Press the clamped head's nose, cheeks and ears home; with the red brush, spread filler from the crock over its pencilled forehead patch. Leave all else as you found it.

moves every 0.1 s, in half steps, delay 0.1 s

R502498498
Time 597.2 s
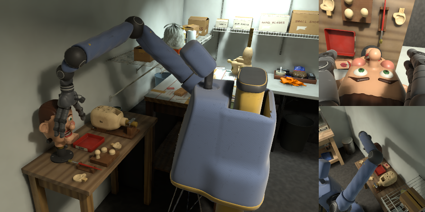C523 R399648529500600500467500406152t500408677i515590678m485590678e468542614

E490498
E465493
E432487
E406482
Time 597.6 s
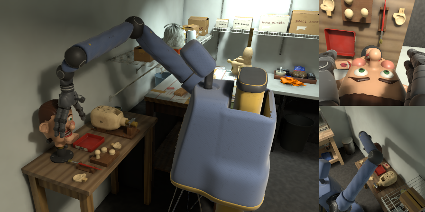C523 R399648529500600500467500406152t500408677i515590678m485590678e468542614

E397481
E408483
E438489
hold
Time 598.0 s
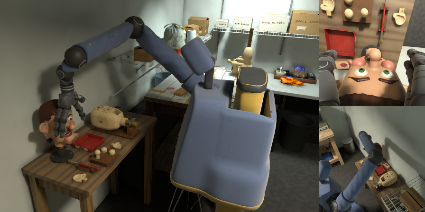C523 R399648529500600500467500406152t500408677i515590678m485590678e468542614

hold
hold
hold
hold
hold
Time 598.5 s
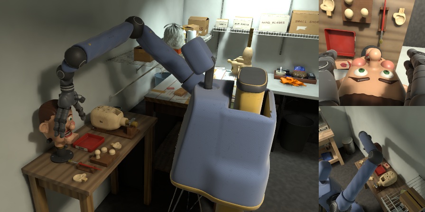C523 R399648529500600500467500406152t500408677i515590678m485590678e468542614

hold
B498504497
B492512491
B486522484
B481531478
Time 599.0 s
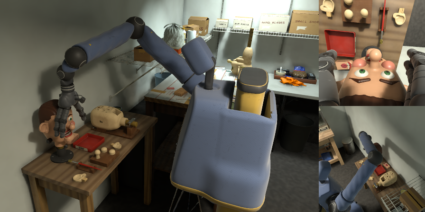C523 R399649529500600500465500406152t500408677i515590678m485590678e470542613

B476539473
B472546468
B469551464
B468554462
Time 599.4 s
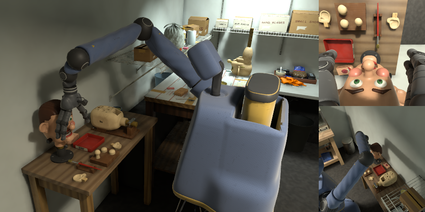C523 R405648522500600500457500410152t500408677i515590678m485590678e481541601

R501498497 B467555461
B468554462
B469551465
B472547468
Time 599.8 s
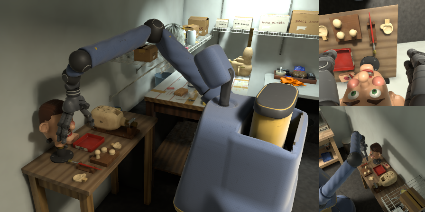C523 R410648514500600500447500415152t500408677i515590678m485590678e495542584

B476539472
B481531477
B486522484
B492513492
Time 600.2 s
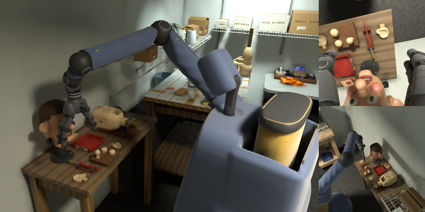C523 R413648508500600500440500420152t500408677i515590678m485590678e504542570

hold
hold
hold
hold
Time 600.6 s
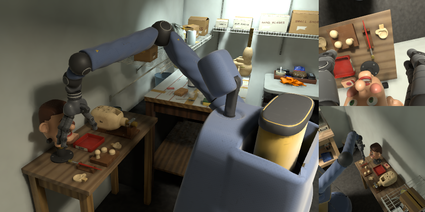C523 R413649508500600500439500420152t500408677i515590678m485590678e505542567

hold
hold
hold
R513512518t500503500i500497500m500497500
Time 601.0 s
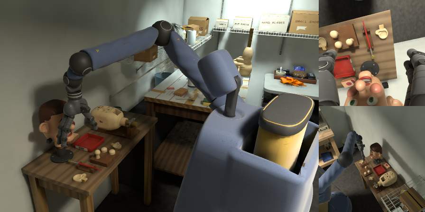C523 R413648508500600500439500420152t500408677i515590678m485590678e505542567

R528528537500502500500t500512500i500489500m500489500
R538544550500504500500i500488500m500488500
R539552551t500510499i500489499m500489499e520526560
R536558548500502500500t500508499i500490499m500490499e519528556
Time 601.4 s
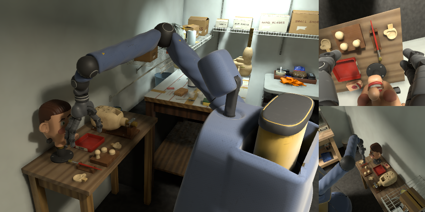C523 R419656517500600500438500422137t500419677i515579679m485579679e508545576

R534558542500504500500t500507500i500489500m500489500
R528556537t500506500i500488500m500488500
R523550528t500506500i500488500m500488500
R518540519t500507500i500488500m500488500
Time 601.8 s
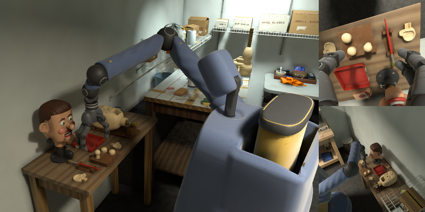C523 R426669526500600499437500423115t500428677i515566678m485566678e512551588

R512532513t500508500i500488500m500488500
R507518507t500508500i500488500m500488500
Rt500509500i500488500m500488500
Rt500509500i500488500m500488500
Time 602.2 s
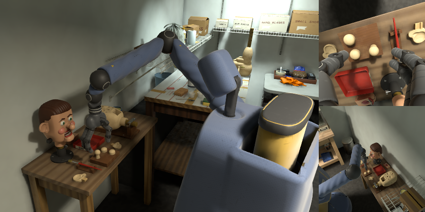C523 R428675529500600499437500423092t500437677i515552678m485552678e513555592

Rt500510500i500488500m500488500
R500498497t500510500i500488500m500488500
R500498497500502500500t500510500i500489500m500489500
Rt500512500i500495500m500495500
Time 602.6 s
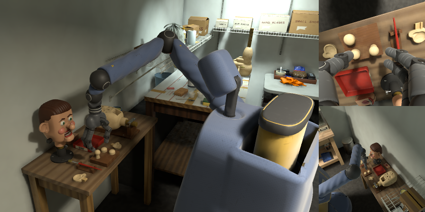C523 R428675529500600500437500423067t500448677i515538678m485538678e513555592

Rt500512500i500495500m500495500
Rt500512500
Rt500501500i500498500m500498500
Rt500509498i500491498m500491498
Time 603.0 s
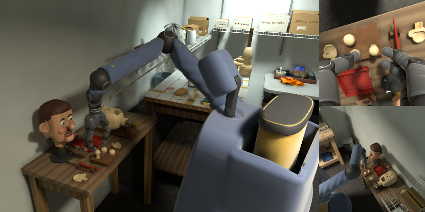C523 R428675529500600499436500423047t500462677i515532678m485532678e513556592

Rt500505500i500499500m500499500
Rt500512497i500493498m500493498
Rt500520494i500488496m500488496
Rt500499501i500504501m500504501
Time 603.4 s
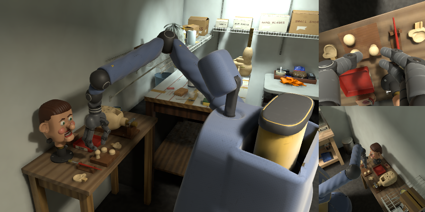C523 R428675529500600499436500423034t500470675i515527677m485527677e513556592

R502498496i500507502m500507502
R502496496e497496494
Rt500495501
hold
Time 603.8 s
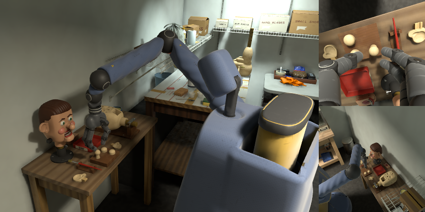C523 R428675529500600500436500423040t500468677i515530678m485530678e513555592

hold
R499500496
R499514496
R497530494501500501500
R497534494
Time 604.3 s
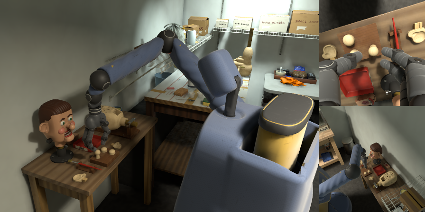C523 R428676528500600499436500423041t500467677i515531678m485531678e512555592

R499530496
R500524497
R500516497
R500508497
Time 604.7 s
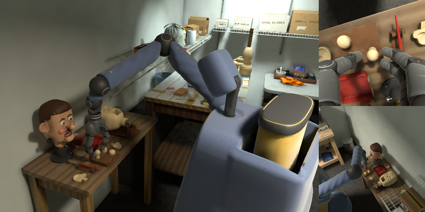C523 R427683528500600500436500423041t500467677i515531678m485531678e509560593

hold
hold
Rt500504500i500496500m500496500
Rt500505500i500495500m500495500
Rt500505500
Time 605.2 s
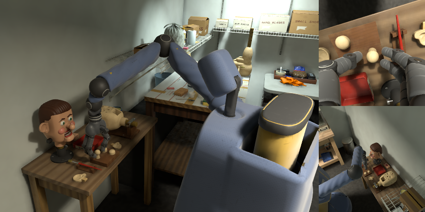C523 R427684528500600500436500423040t500467677i515531678m485531678e509561593

Rt500505500i500495500m500495500
Rt500505500i500495500m500495500
Rt500505500i500495500m500495500
Rt500505500i500495500m500495500
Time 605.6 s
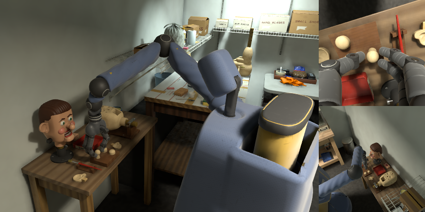C523 R427684528500600500436500423028t500474677i515524678m485524678e509561593

Rt500505500i500495500m500495500
Rt500501500i500499500m500495500
Rt500501500m500499500
Rt500514494i500490496m500491496
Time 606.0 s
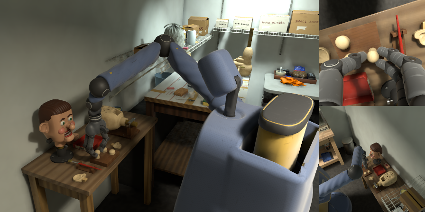C523 R427684528500600500436500423021t500477677i515521678m485520678e509561593

Rt500526488i500480492m500482492
hold
hold
R500488497t500523490i500481493
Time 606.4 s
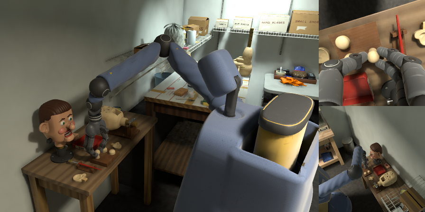C523 R427684528500600500436500423016t500480676i515520677m485518677e509561593

R500478497
R500468497e507480490
R501464499
R501462516
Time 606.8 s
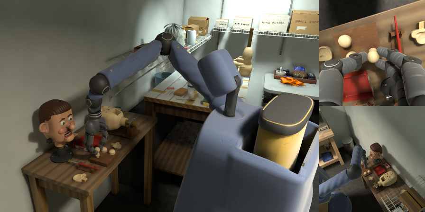C523 R427680528500600500436500423016t500480676i515520678m485518677e510558592

R500464535
R501460554
R499452569
R499444585501500499500e543474517
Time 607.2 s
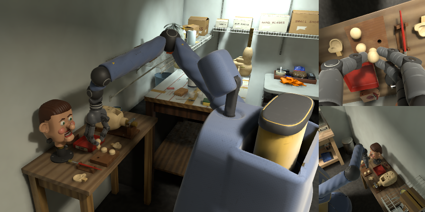C523 R427671538499600500436499423016t500480676i515520678m485518677e516554594

R500440595t500524489i500480492m500481493e546472515
R499436602e547474516
R500438609t500526488i500478492m500480492e545478516
R500440609t500527487i500477491m500479491e538480511
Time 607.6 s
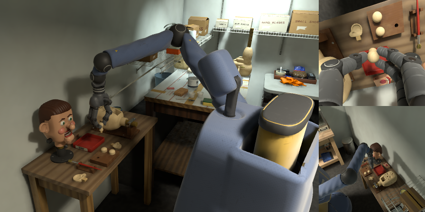C523 R427658560500600500436500423016t500480676i515520677m485518677e527548599

R500444609t500530484i500475489m500476489e532482508
R498448608t500532483i500474488m500475489e525486504
R498454608e518490502
R499462599e511494500
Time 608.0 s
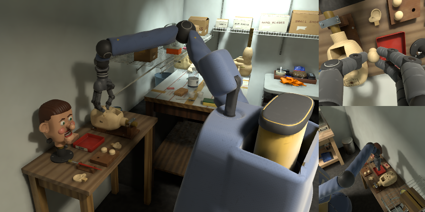C523 R427647585500600499436499423016t500480675i515519677m485518677e535544601

R499472591e504496499
R498484578
R499492566
R501500554
